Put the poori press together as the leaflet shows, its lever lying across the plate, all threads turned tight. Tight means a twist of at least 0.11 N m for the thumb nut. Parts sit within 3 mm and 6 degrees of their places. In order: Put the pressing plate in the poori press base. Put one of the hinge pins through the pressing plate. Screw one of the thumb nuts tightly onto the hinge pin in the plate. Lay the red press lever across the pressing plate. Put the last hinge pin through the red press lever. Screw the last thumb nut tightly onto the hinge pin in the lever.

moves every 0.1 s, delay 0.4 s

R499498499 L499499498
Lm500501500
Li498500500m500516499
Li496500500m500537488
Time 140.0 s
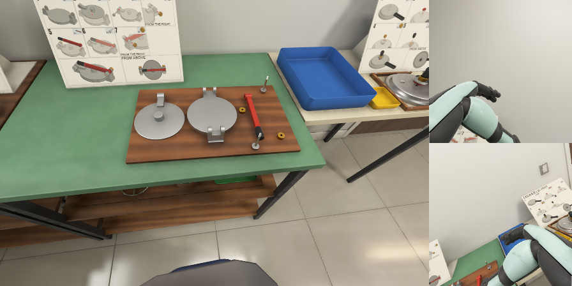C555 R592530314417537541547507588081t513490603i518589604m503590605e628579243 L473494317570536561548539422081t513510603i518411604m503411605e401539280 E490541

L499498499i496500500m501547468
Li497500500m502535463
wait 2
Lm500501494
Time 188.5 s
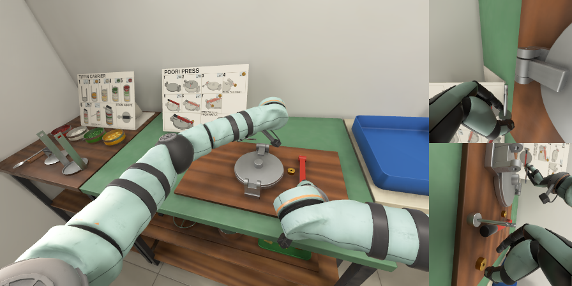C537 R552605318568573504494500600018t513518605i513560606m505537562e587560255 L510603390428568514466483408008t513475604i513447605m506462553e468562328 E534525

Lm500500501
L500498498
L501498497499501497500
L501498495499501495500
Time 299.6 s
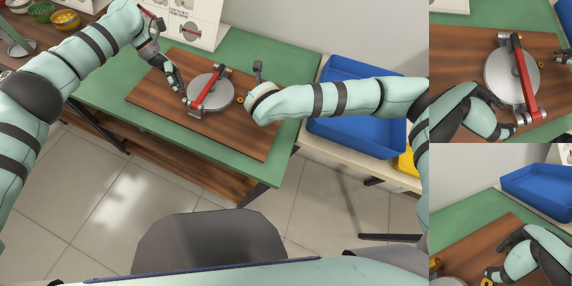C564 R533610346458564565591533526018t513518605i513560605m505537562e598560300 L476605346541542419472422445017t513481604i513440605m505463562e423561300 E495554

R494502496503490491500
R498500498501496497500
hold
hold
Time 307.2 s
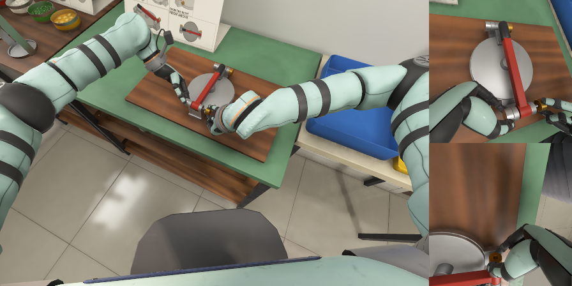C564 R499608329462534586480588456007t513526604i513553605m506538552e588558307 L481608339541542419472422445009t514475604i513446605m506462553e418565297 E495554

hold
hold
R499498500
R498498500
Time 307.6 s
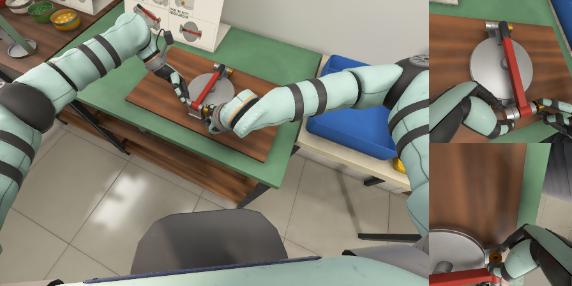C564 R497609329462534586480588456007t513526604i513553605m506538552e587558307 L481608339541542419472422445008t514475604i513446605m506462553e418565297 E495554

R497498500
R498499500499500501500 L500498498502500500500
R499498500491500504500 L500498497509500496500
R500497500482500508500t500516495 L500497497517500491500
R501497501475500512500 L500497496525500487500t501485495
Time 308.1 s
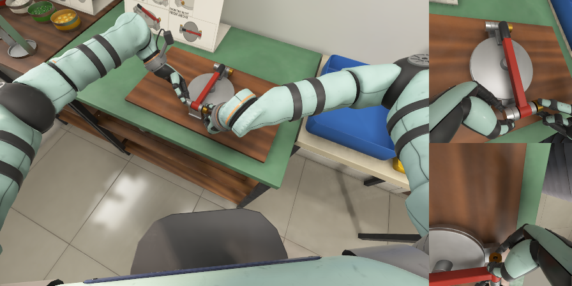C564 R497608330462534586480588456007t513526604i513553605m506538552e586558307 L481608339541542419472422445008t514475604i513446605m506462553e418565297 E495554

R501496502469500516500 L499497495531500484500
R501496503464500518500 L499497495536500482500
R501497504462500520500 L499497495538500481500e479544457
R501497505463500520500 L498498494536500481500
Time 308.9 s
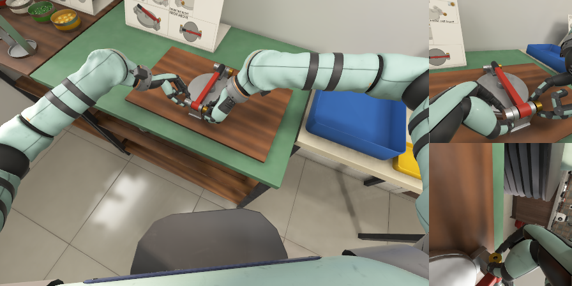C564 R497608330443568547458526413007t513525604i513553605m506538552e595555304 L480608338562569462455491411008t514475604i513446605m506462553e399582279 E495554

hold
hold
R499498499500501500500t500512496i502488496 L502499498t501489497i502513496
R499498499502501499500t500504499i501496499e499506498 L502499498498500500500t500496499i501504499
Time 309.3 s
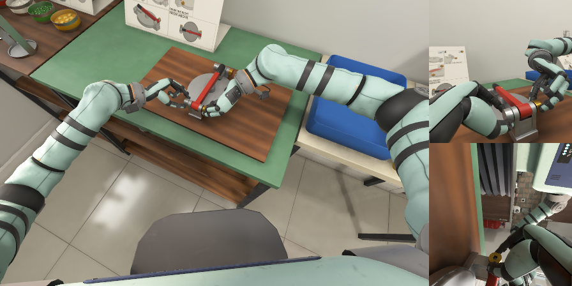C564 R497608331429567521458483411007t513526604i513553605m506538552e594569301 L480608338575565488458533416008t514475604i513446605m506462553e400598263 E495554

R498498498511501495500t500499500i500501500e502503498 L503498499490501504500t500501500i500499500
R497499496522501490500t500499500i500501500 L504498500480501510500i500499500
R497499495533501484500t500498500i500502500 L503499502470500515500t501502500i500498500
R498500494540500479500t500498500i500502500 L502499503463500518500t501502500
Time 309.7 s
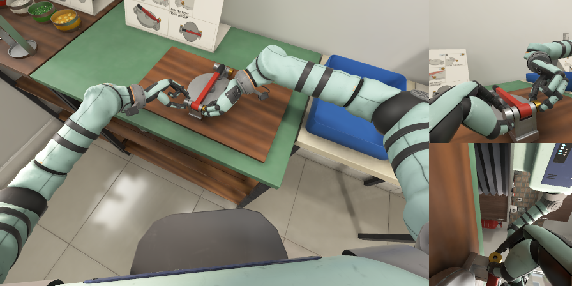C564 R497608331429567521457482411008t513525604i513553605m506538552e593571300 L480608338576564489458534416009t513475604i513446605m506462553e400599261 E495554

R499501494545500477500e492474512 L501499504459500521500
R499502494548499476500t500499500e483492511 L501499504457500523500i500499500m500501502
R499501496547500477500e474507510 L502499504458500522500t499501500m500501505
R499500497544501479500t499501500i500498500m500499510e470517508 L502500503461500521500t499498501i500504500m500501509
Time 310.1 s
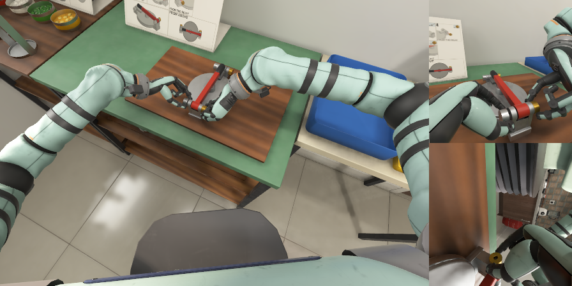C564 R496608330440567543456517412011t513523605i513555605m506538552e595566301 L481608338567568469455504411011t513477604i513444606m505462553e398589272 E495554

R499500498537501483500i500496500 L501500501468501518500t499496501i500506500
R499500498527501488500i500496500 L501499500478501512500e546491517
R500499498505501497500t500505499i500497499 L501498498497500502500t500497499i501504499
R501497499483500507500t501510498i501493498m500500499 L500498496516500493500t501492497i502509497m500500499e475515488
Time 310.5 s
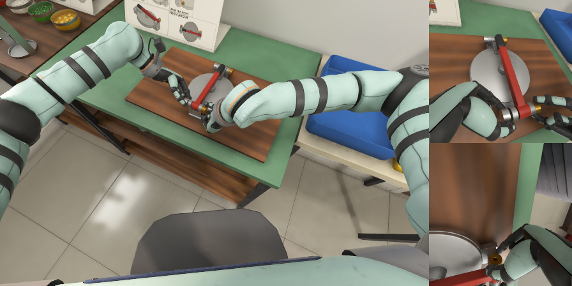C564 R496609330460535585478586454014t513521605i513557605m506538553e589561306 L481609339545548425467430436013t513478604i513442606m506463556e409569292 E495554

R501496500469500514500t501513497i501490497m500500497 L498497496530500486500t501490497i502510497m500500497
R501496501460500519500i502489496 L498496495537500481500t500489497i501511497
R502495502455500522500t502513496i502489496m500500497e527484492 L498496495541500479500t500488497i501513496m500500497
R503495504453500523500m500500497e521497491 L498496495543500478500t500487496m500500497
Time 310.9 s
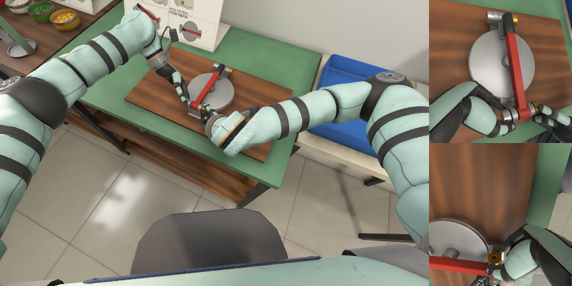C564 R495609329463519591487596474010t512523604i513554605m506537562e580567307 L481608338540537416476416451010t513477605i513446606m506464562e423564299 E495554

R503496506454501523500i501492497e512515490 L498497495542500478500t500486496i502514495
R502496506456501523500t502511497i501493498 L497498495539500479500t500489497i502512497
R501497504463500521500t501503499i501496499m500500501 L497499495534500483500t500496499i501505499m500500501
R501498503473500516500t500498501i500499500 L498500496525499487500t500501500i500499500
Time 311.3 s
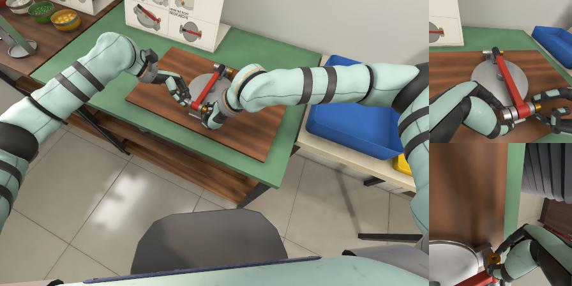C564 R496609330453557567464557426008t512523605i513552604m506537558e592558305 L481608338554564446458465416008t514476604i513447606m506463559e404577286 E495554

R501499500493500505500t500497501i500500499e496517495 L500499498506499496500t500502500
R500499497515500493500t500497500i500501500 L502499500486500506500t500502500i500499500
R499500496531500484500 L502499502472500513500t500502500i500498500
R499501495539500480500 L501499503464500518500t500502500
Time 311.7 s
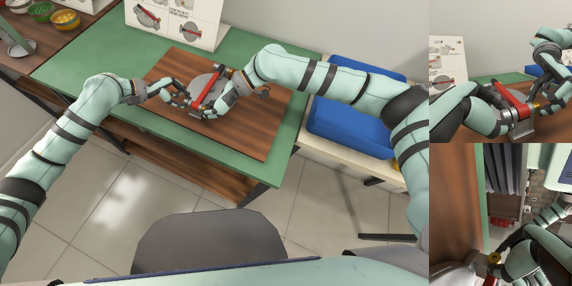C564 R496608330433569528455493411009t512524604i513553605m506537557e595567301 L481608338573567482456525414009t513476604i513446606m506463558e400596266 E495554

R499501494544499478500m500500501e493476511 L501499504459500521500t500501500
R499502495548499476500t501500500i500501500m500500502e483492511 L502500504457500522500i500499500m500500502
R499501496548500477500e475506511 L502500504458500522500
R498500497545501479500t501501500i499500501m499500504e469516509 L501500503461500521500t499497500i500505499m499500504
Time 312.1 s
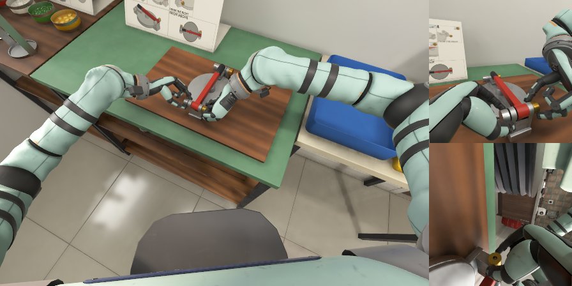C564 R496609330442567547457524413013t512521604i513555605m506537558e595566301 L481608338565568465455497411013t513478604i513443606m506463558e400592270 E495554

R499500498538501482500i499498501 L501500502467501518500t499495500i500506499
R499500498528501487500i500497500 L501499501476501513500m500500502
R500499499507501496500t500505499i500496499 L501498498495500504500t501497499
R501497500486501506500t501510498i501492497m500500498 L500497496515500494500t501493498i501508498m500500498
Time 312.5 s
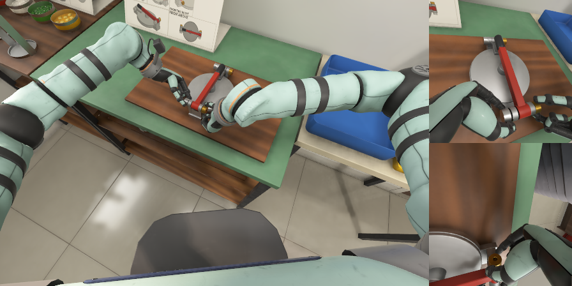C564 R496609330460536584477585453013t512520604i513555605m506537560e589561305 L481609338546549426467432435014t513479604i513442606m506463560e409571291 E495554

R500497500470500514500t501514497i502488496m500500497 L499497496529501486500t502488496i502513496m500500497
R501496501460500518500t501513497i502488496 L498496495536500482500t501488496i502514495
R502495502454500522500m500500497e528483492 L498496495541500479500t501487496i503514495m500500497e458540459
R503495504451500524500e523498490 L498496495545500477500
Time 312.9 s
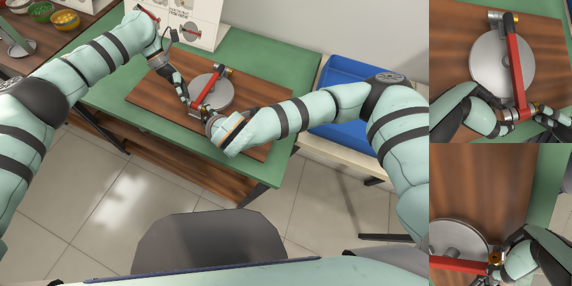C564 R495609329464519591488596476010t513523604i513554605m505537563e580567307 L481608339540537416476416452010t512476605i513445606m505464562e424564299 E495554

R503495506453501524500t502514496i501491497m500500497e513515489 L498497495544500477500i502513496m500500497
R502496506456501524500t502511497i501493498e503529490 L498498494541500479500t500490497i501511497
R501497505463500521500t501503499i501496499m500500501 L498498495534500482500t500496499i500504499m500500501
R501497504473500516500t500498500i501499499 L498499496525499486500t500501500i501500500
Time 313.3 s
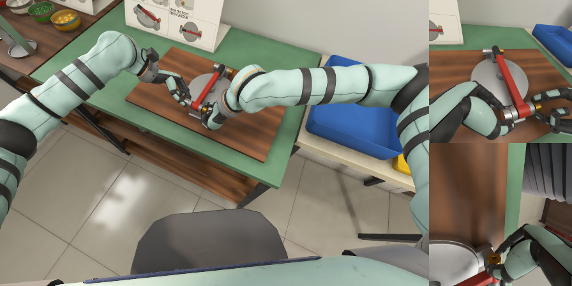C564 R496609329453557567465558427008t512523604i513551604m505537559e592559305 L481608338554564445458463417008t514476604i513447605m505463559e405575287 E495554

R500498501493500505500t500497500i500500499e495518495 L499499498507499496500t500502500i500499500
R499499497515500493500t500497500i500501499 L501499500487500506500t500502500i500499500
R499500496530500485500i500501500 L502499502472500513500
R499501495539500480500 L502499503464500518500
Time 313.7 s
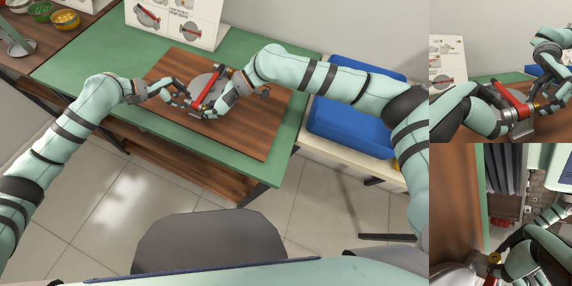C564 R496608330433569528455493411009t512524604i513553605m505537558e595567301 L481608338573566482456524414009t513476604i513446605m505464557e400595266 E495554

R499502494545500477500e494474511 L501499504459500521500
R499502494548499476500i499501500m500500501e484491511 L501500504456500523500t500499500
R499501496547499477500e475506510 L502500504458500522500
R499501498545500479500i499501501m500500503e470516508 L501500503461500521500i500503500m500500504
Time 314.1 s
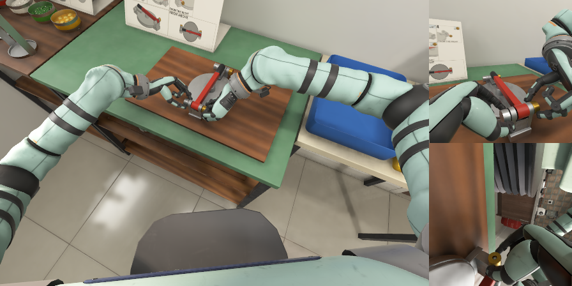C564 R496608330442567547457523413013t512521604i514554604m505537559e595567301 L481608338565568465455497411012t513478604i513444606m505463558e399591271 E495554

R499500498538501482500i500498501 L501499502467500518500t500500501
R499499498528501487500 L501499500477501513500t500496499i501506498m500500502
R500499499508501497500t500502500i500498500m500500501 L501498498496501503500t500490498i501510497m500500498
R501498499486501506500t501507499i501494498m500500499 L501497497514500493500t501486496i502513496
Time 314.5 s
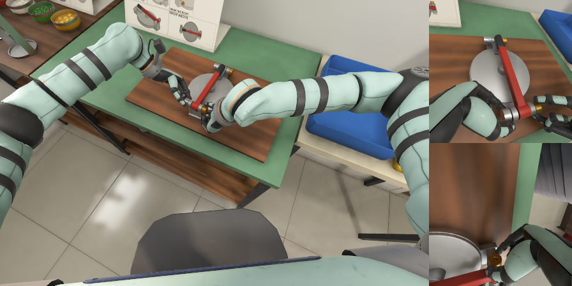C564 R496609330460536584478585452014t512520604i513555605m505537560e589562305 L481609339545549426467432435012t513478604i513444606m505463559e409571292 E495554

R500496500470500513500t501512498i501490497m500500497 L499497496528500486500m500500497
R501495501460500519500t502513497i502488496 L498496495537500482500i502513496m500500497
R502495502454500522500m500500497e529484492 L498495494542500479500
R503495504451500524500t502514496i502489496m500500497e522497490 L498496494544500478500m500500497
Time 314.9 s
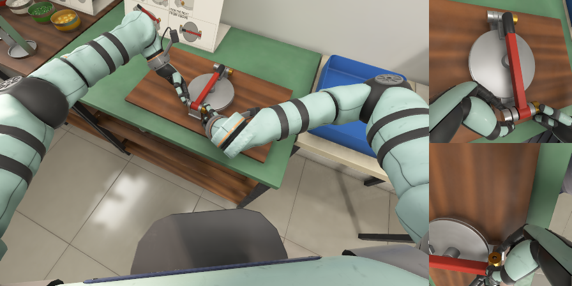C564 R495609329463518591487596476012t512521604i513554606m505537562e581568306 L481609339540537416476416452009t513476604i513447605m505464560e423564299 E495554

R503495506453501524500i501490497e513514490 L498497495543500478500
R502495506456501523500t502512497i501492498 L497498495540500479500t500490498i501511497e495554450
R501496505463500521500t501503499i501496499m500500501 L497499495534500482500t500496499i501504499m500500501e506548456
R501497504472500517500t500498500i500499499 L498500496526499486500t500501500i501500500
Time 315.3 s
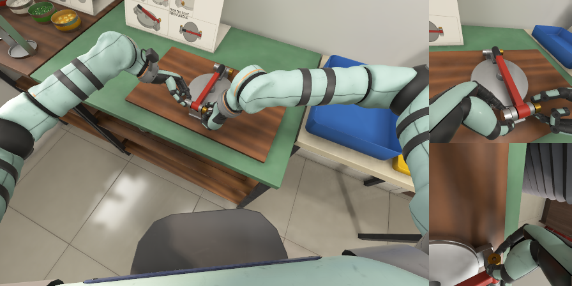C564 R496609329453557567465558426009t512523604i514551605m505537558e592559305 L481608338554564445458464417008t514476604i513447605m506463557e404574287 E495554

R501499502483500510500t500497500i500500499e492522495 L499500497515499491500t500501500i500499500
Rt500497500i500500499 Lt500502500i500499500
L501499499501500499500i500499500
hold
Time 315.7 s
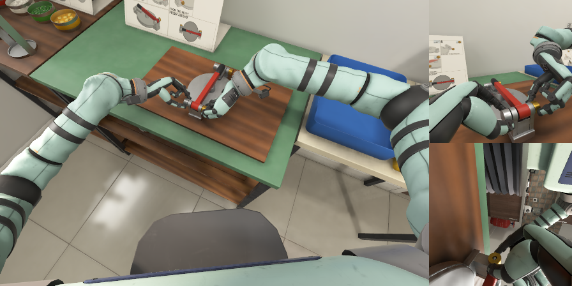C564 R496608330433569528455493411009t512523604i514552605m505537557e595567301 L481608338573567482456525414009t514476604i513446606m506463556e399595266 E495554

Rt501500500
L500499499i500499500m500500501
Lm500500502
L500499500t499501500m500500504
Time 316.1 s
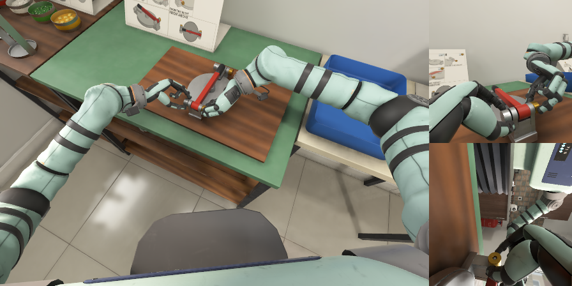C564 R496608331429567521456482412012t512521604i514554604m505537558e593573300 L481608338576564489458535416012t514478604i513444606m506463557e401600261 E495554

Ri500499500 Lm500500502
Lm500500502
Lm500500502
Ri500499500
R500498498505500498500 L501498499496500502500
R500498497515500492500 L502498500486500507500
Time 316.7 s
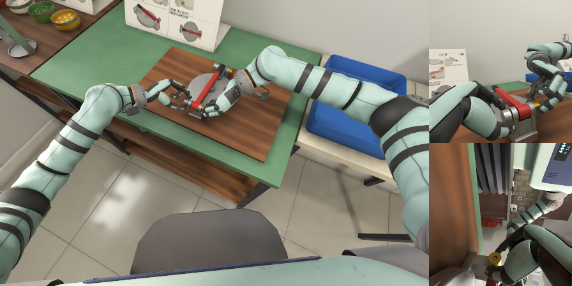C564 R496608331429567522456482412012t513521604i514554605m505537558e593573300 L481608338576564489458535416013t513479604i513443606m506464560e401600261 E495554

R499499496526500486500 L502498501476501512500
R499500495536500482500 L502498503467500516500
R499501494542500479500i500498500 L502498504461500520500
R499501493546499476500i500499500e488479512 L501499504458500522500
R499501495548499476500i500501500m500500501e478498511 L501500504457500523500
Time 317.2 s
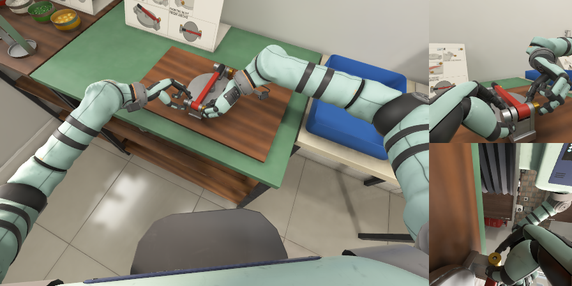C564 R496608331433568529456494411012t513521604i514554605m505537558e594570300 L481608338573566482457524413013t513479604i513443606m506464562e400596265 E495554

R499501497547500478500e471512510 L502500503459500522500
R499500498542501481500i499501500m500500504 L502500502464500519500t500496500i500505499
R499500498534501484500t501505499i500496499 L501500502471501516500
R499499499519501491500t501510498i501490497m500500499 L501499500485501509500t500498500i500504500e536496511
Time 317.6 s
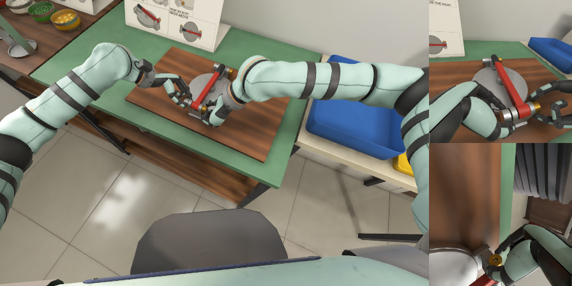C564 R496609330452556568465559427012t513520604i514553605m505537558e593559304 L481609338555562444458462417013t513479604i513443606m506464562e402577285 E495554

R500498499496501502500t501512497i502487496 L501498497505500498500t500496499i500504499
R501497500477501510500 L500497495522500489500t501492498i501509497m500500498
R501496501465500516500t501510498m500500497 L499496495533500484500t501487496i502513495m500500497
R501495501457500520500 L498496495539500480500i502512496e457536464
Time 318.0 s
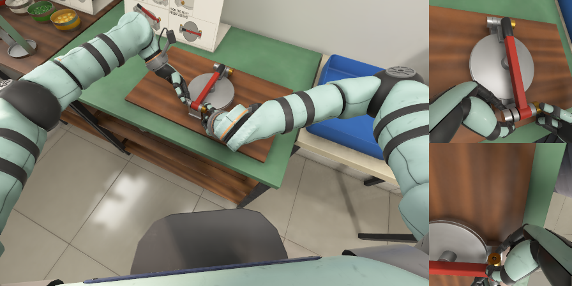C564 R496608329463518591488597477012t513521604i513554605m505537561e581565307 L481608339540535415476415453011t513478604i513446605m506464562e423563299 E495554

R502495503453500523500t501511497i501490497m500500497e526488491 L498497495542500478500t500487496i502512496m500500497e465545456
R502495505453500524500e519506489 L498498494543500478500e476549451
R503496507455501524500e509524489 L498498494542500479500t499488497m500500497e489551449
R502496506459501522500t501507498i500495498m500500499 L498499495538500481500t500493498i501508498m500500499
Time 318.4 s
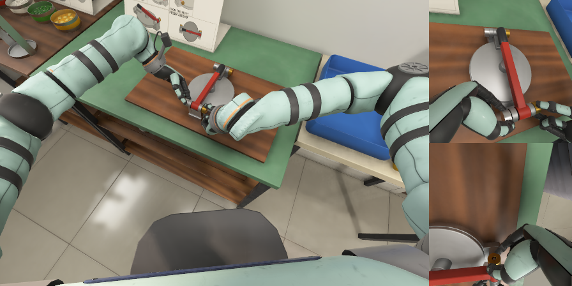C564 R496609329461536584477585453008t513523604i514552604m505537558e587560307 L481608339545551427467433434009t514476604i513447605m506463560e412570293 E495554

R501497505466500519500t501500500i500498499m500500501 L498500496531500484500t500499500i500501500m500500501
R501498503480500512500t500498501i500499500e492528494 L499500497518499490500t500501500i500499500
R500499500502500500500t500497501i501500500 L500500499498499500500t500502500i500499500
R499500497522500490500t500498500 L502499501481500509500
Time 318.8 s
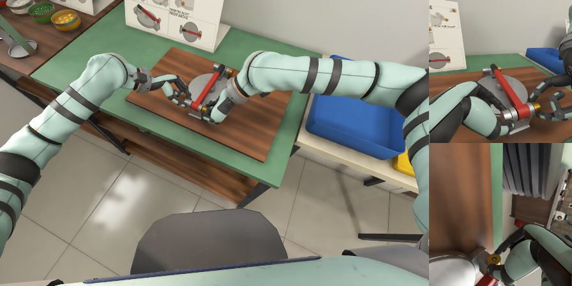C564 R496608330443567547457524413008t512523604i514551605m505537555e595561303 L481608338564569465455497411008t514476604i513447605m506463557e401590273 E495554

R498500496535500483500 L502499503469500515500
R499501495542500479500t500501500e498471510 L502499503462500519500
R499501494546499477500e489481511 L501499504458500521500
R499501495548499476500e479497512 L501500504456500522500
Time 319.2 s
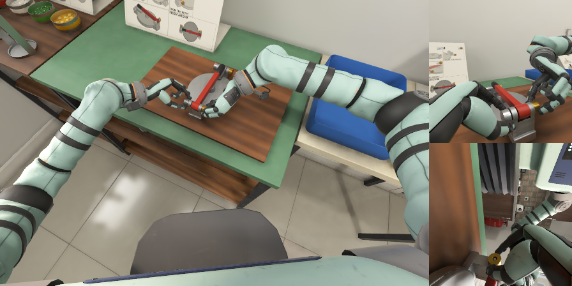C564 R496608330433568528455493411011t512521604i513553605m505537556e594570300 L481608338573566482457524413011t514478604i513445605m506463558e402599264 E495554

R499501497547500477500e472511510 L502500503458500522500
R499501498542501480500i499499501m500500506 L502500503464500520500t499496500i500503500m499500504
R499500498535501484500t501505499i499498499 L501499502471501516500t499497500i500503499
R499499498521501490500t501510498i500493498m500500502 L501499499483501510500t500492499i501508498m500500501
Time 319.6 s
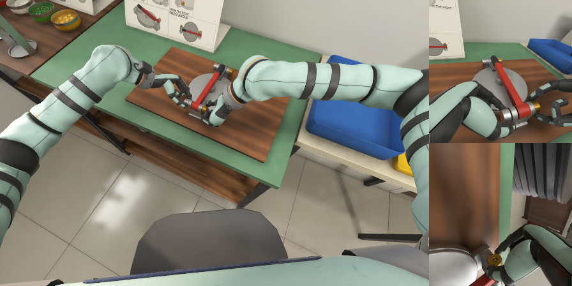C564 R496609330452556567464557426012t512521604i514553605m505537556e594559304 L481609338555563445458464417012t514478604i513445605m506463558e403580283 E495554

R500498499499501501500t502514497i502488496m500500497 L501498498503500500500t501488497i502512496m500500497
R501497500478501510500t501512497i502488496m500500497 L499497496521500490500m500500497
R501496501465500516500t501512497i502487496m500500497 L498496495532500484500t501487496i501512496m500500497
R501495501458500520500m500500497 L498496495538500481500m500500497
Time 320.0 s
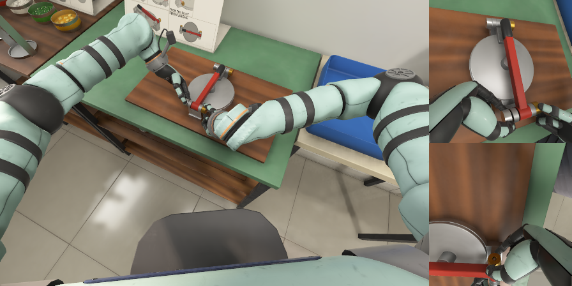C564 R496609330463518591488596476011t512522604i513553605m505537561e582566307 L481609339540536416476415453010t513478604i513446605m505464561e423565299 E495554

R502495502454500522500e525487492 L498497494542500479500
R502495505453500523500t502514496m500500498e518502491 L498498494543500478500m500500497
R502496506455501524500i501490497m500500498e509521490 L498498494542500478500e487554449
R502496506459501523500t502509498i501493498 L497499495539500480500t500492498i501508498m500500499
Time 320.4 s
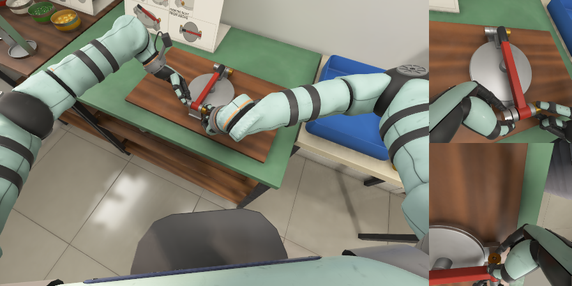C564 R496609330461536585477585453008t512524604i513552605m505537558e587561306 L481609339545550426468432435008t514476604i514447605m505464558e413569294 E495554

R502497505465500519500t500501500i500498499m500500501 L498500496532500484500t500498500i500502500m500500501
R501498503478499513500t500498500i500500499e491529494 L499501497520499489500t500501500i500499500
R500499500500500501500t500498500i500500499 L500500499500499499500t500502500i500499500
R499500497520500490500t500497500i500501500 L501499501482500508500m500500501
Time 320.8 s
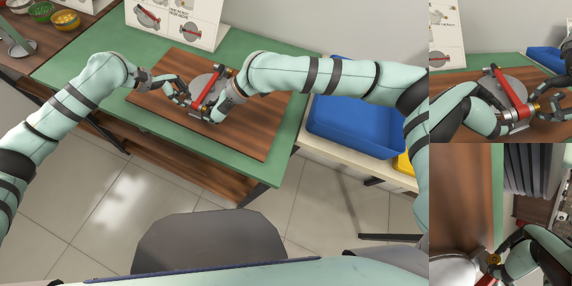C564 R496608330444567548457526414008t511524604i513551605m506537555e595561303 L481608338564568464455495411008t514476604i513447605m505463555e400588274 E495554

R498500496534500483500e504476506 L502499502470500515500
R498501495541500479500e499473509 L502499503463500519500
R499501494546499477500e490479511 L501499504458500521500
R499502495548499476500t501500500i500501500m500500502e481494511 L501500504456500523500
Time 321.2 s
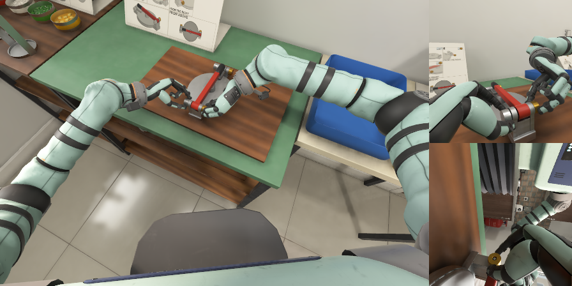C564 R496608330433568528455492411011t511522604i513553605m506537556e594570300 L481608338573566483457525413011t514478604i513445605m505463555e401598264 E495554

R499501497547500478500t501501500i500502500e473509510 L502500504458500522500
R499501498543501480500t501505500i500498500m500500506 L502500503463500520500t499497500i500503500m500500507
R499500498535501483500t501505500 L501500501470500517500t499499500i500501500
R499499498523501489500t501505500i500497500 L501499500482501511500t499494499i501506498m500500504
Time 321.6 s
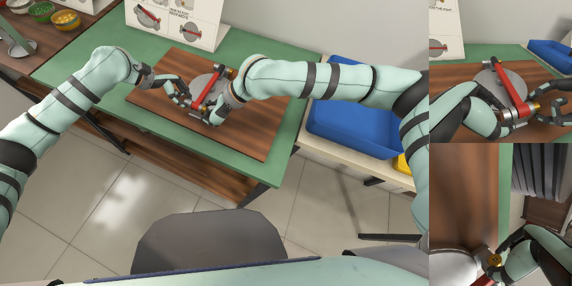C564 R496609330452557566464556425013t511520604i513554605m506537556e594560304 L481609338556563446457465416012t514478604i513445605m505464556e403579283 E495554

R500498499501501499500t500501500i500499500 L501498498501501500500t501489497i502511496m500500498
R501497500480500509500t501506498i501493498m500500499 L500497496519500491500t501487497i502513496
R501496500467500516500t501511497i502488496m500500497 L498496495531500485500i502511497m500500497
R501495501459500519500t501512497i502487496 L498496495538500481500m500500497
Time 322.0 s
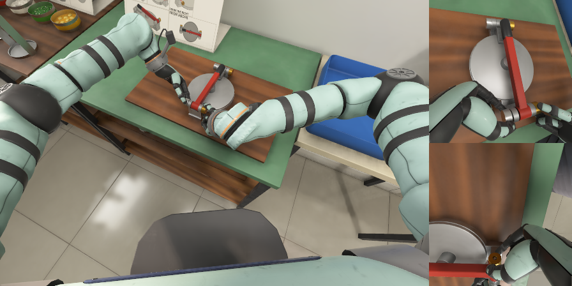C564 R496609330463519591487596474010t512523604i513554605m506537561e582565307 L481609339541536416476416452011t513478604i513445606m505464561e422565299 E495554

R502495502454500522500t502513496m500500497e527487491 L498496495542500478500
R503495504453500524500m500500497e520503490 L498496495543500478500i501512496m500500497
R502495505454501524500t502515496e510519490 L498497494542500478500
R502496506458501523500t501510498i501493498 L498499494539500479500t500492498i501509498e499553450
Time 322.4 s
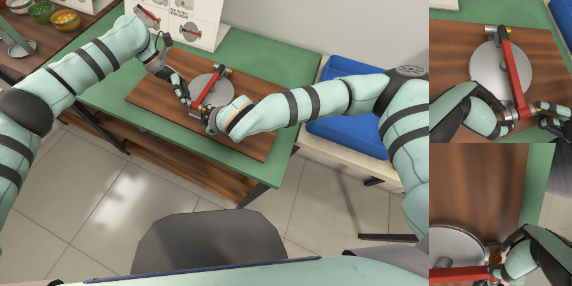C564 R496609329461534585478587455008t512524604i513553605m506537561e587561306 L481609339544549425468430436008t513476604i513447605m505464559e413568294 E495554

R502497505465500520500t500502499i500498499m500500501 L498500495533499483500t500498499i501502499m500500501
R502498503474500515500t500498500i500499500 L498500497524499488500t500501500i501499500
R501498501486500508500t500498500i500500499 L499500498513499493500t500502500i501499500
R500499500495500503500t500497500i500501499e495510498 L500500499505499497500t500502500i501498500
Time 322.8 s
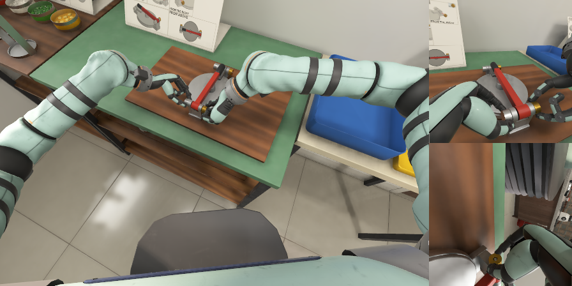C564 R496608330444567549457527414008t512524604i513552605m506537557e595561302 L481608338563568463455494411008t514476604i513447605m506464556e399586275 E495554

R500499500i500501500 L500499499i500499500
hold
Li499499500m500500502
Lt499500500m500500504
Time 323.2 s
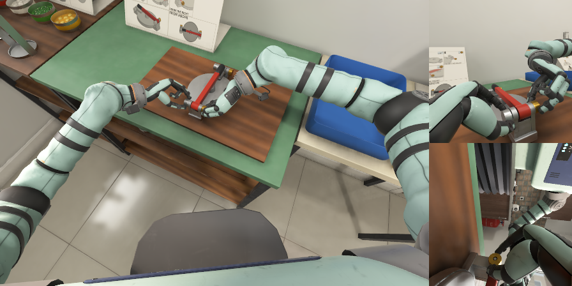C564 R496608330430567522456483412010t512522604i513553605m506537558e593571300 L481608338576564488458534416011t514478604i514445605m506464557e402600262 E495554

R500498499501500500500 L500499499499500500500i499499500m500500504
R499498498509500496500 L501498500492500504500m500500502
R499499497520500490500 L501498501482501509500m500500502
R499500495530500484500 L502498502472501514500
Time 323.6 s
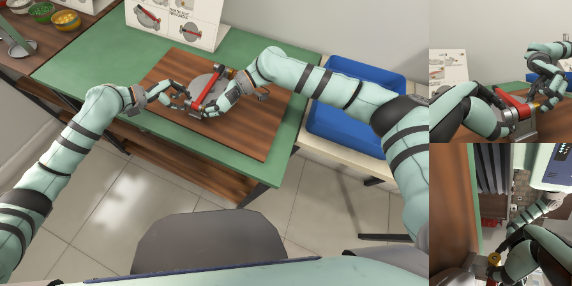C564 R496608331429567521456482412013t511520604i513555605m506537558e593572300 L481608338576564489458535416012t514479604i514444605m506464557e402601261 E495554

R498500495539500480500 L502498503465500518500
R499501494544499478500t501500500i500501500m500500501 L501498504460500521500m500499501
R499501494547499476500i500502500m500500502 L501499504457500522500
R499501496548500477500t501501500m500499503e475505511 L502500503457500522500
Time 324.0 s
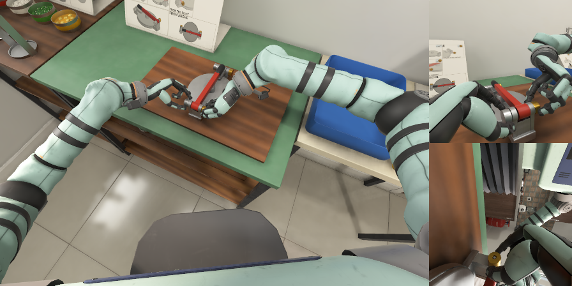C564 R496608331432568528455493411013t511520604i513555605m506537558e594569300 L481608338573566483457525413013t513479604i513443605m506464560e400596266 E495554

R499501498546501479500t501500500i500499500m499500503 L502500503460500521500t500499500i500502500
R499500498539501482500i499496500 L502500502467500518500t500496500i500505500
R499499498530501486500i500496500 L501499501475501514500
R500499498510501495500t500502500i500499500m500500501 L501499498493501505500t499500500i500501500e521502505
